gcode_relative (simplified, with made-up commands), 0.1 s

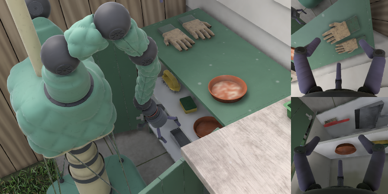R 398 -106 547, 40 -11 -91, -20 96 -20, 102. L 605 210 1028, 0 0 -100, 0 100 0, 102. Camera -53 -1049 1723, 26 69 -67, 89 -44 -11

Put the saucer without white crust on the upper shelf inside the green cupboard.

M2
